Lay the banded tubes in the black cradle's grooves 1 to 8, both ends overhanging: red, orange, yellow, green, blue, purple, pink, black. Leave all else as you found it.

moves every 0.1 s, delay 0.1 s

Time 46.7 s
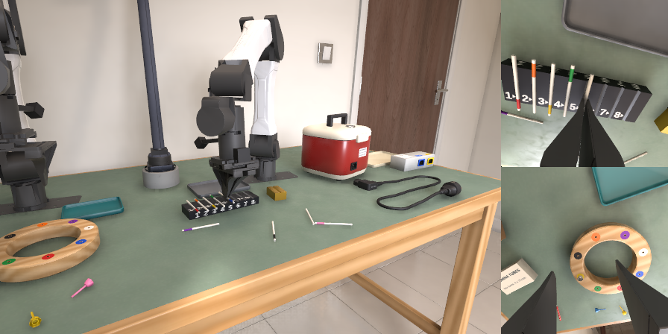C516 R401542371500600500593500536075 L487563410502600494585502552003

hold
hold
L500500500500500500511
L500499500
hold
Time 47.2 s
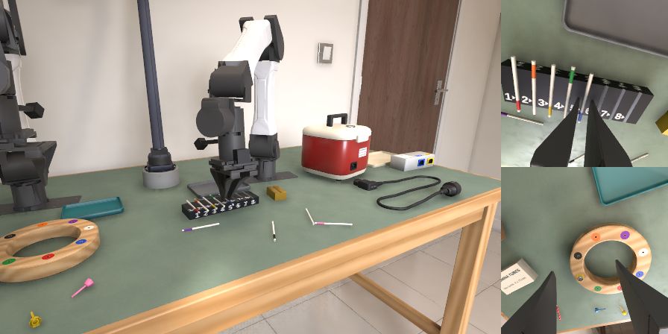C516 R401542371500600500593500536075 L487563410502600494585502552014

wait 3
L500498500
L499495499500502500508
L498492494500512500500
L496491489500524500500
L494492484501533501500
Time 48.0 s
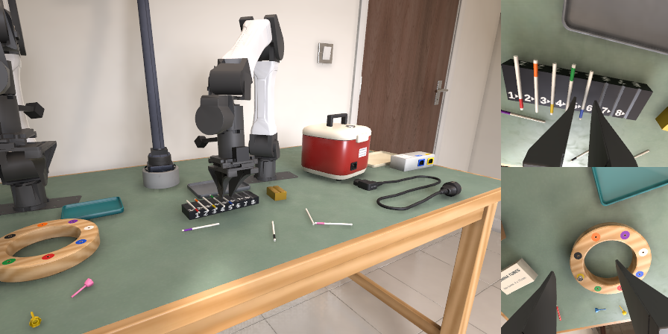C516 R401542371500600500593500536075 L486561409501600494590502544022

L493495481501536501500
L492497480501536501500
L491499479501536500500
L491500479501537500500
L492501479501537500500
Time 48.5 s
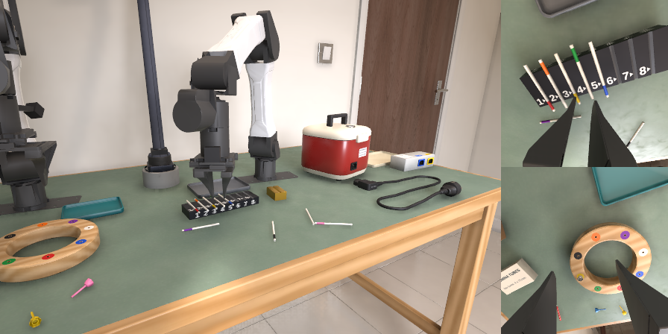C516 R401542371500600500593500536075 L482559400497600496599502487022

L492502479502537500500
L492502479502536500500
L492503479502536500500
L492503479501536500500
L492504480501535500500
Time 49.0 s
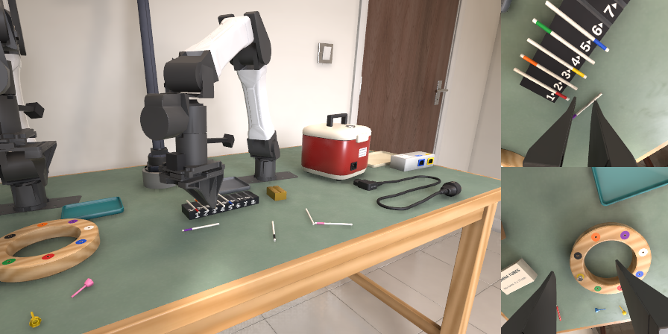C516 R401542371500600500593500536075 L479560390496600500574503433022

L493505482501532500500
L495505487501525499500
L496504492501517499500
hold
L499501498
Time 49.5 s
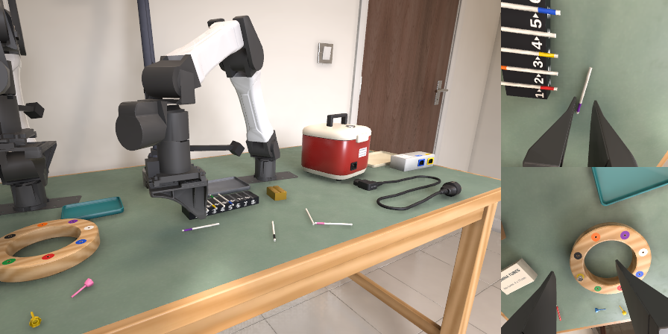C516 R401542371500600500593500536075 L476562383497600503541504409022

L500500499500501500500
hold
L500501501
L500506502
L500511502501501500500
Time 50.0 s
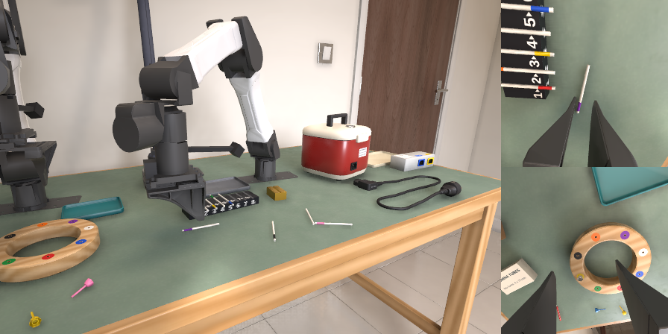C516 R401542371500600500593500536075 L476562383497600503540504408022

L500515502
L500515502
L500512501
L500508500
L500505500
